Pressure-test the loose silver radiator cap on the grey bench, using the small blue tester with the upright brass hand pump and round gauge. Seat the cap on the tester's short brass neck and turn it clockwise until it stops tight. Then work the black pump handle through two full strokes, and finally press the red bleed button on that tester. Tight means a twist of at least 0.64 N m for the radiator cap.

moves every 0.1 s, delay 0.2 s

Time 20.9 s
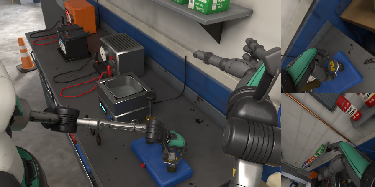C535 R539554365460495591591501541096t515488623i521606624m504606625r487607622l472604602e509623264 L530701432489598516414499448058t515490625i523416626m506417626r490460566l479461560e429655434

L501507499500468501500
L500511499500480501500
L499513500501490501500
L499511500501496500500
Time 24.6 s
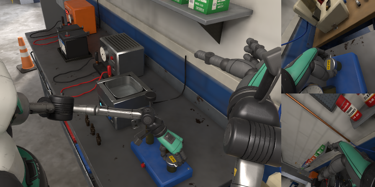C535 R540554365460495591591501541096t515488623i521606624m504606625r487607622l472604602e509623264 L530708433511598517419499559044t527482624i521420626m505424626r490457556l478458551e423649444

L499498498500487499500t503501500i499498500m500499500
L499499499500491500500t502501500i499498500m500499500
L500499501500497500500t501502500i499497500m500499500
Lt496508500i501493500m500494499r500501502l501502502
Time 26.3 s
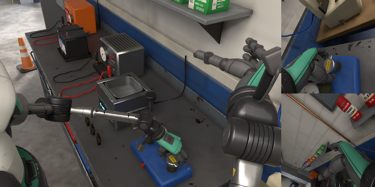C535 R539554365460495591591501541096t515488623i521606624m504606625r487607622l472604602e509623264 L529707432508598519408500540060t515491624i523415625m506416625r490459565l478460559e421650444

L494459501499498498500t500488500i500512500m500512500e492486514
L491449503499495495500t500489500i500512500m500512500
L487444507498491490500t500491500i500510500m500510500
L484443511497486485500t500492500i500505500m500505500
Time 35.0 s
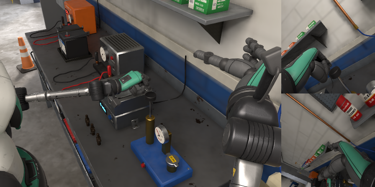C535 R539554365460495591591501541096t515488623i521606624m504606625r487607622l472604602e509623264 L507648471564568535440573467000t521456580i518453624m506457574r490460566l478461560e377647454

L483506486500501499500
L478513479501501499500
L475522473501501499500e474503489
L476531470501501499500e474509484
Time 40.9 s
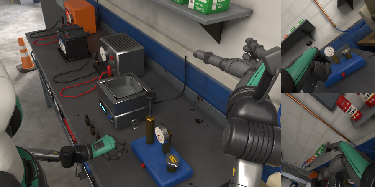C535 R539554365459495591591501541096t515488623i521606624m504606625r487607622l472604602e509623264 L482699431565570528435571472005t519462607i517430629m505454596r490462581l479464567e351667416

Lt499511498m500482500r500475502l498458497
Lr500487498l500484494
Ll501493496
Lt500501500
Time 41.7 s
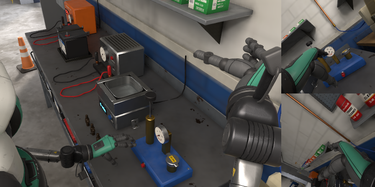C535 R539554365459495591591501541096t515488623i521606624m504606625r487607622l472604602e509623264 L482699431565570528435571472096t515512623i521398625m504394625r488394622l472399604e351667416

hold
hold
hold
hold
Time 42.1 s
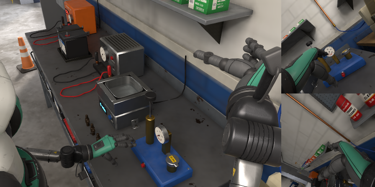C535 R539554365459495591591501541096t515488623i521606624m504606625r487607622l472604602e509623264 L482699431565570528435571472096t515512623i521398625m504394625r488393622l472399604e351667416

hold
hold
hold
hold
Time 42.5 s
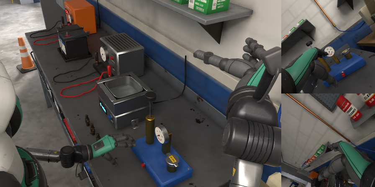C535 R539554365459495591591501541096t515488623i521606624m504606625r487607622l472604602e509623264 L482699431565570528435571472096t515512623i521398625m504394625r488393622l472399604e351667416

done
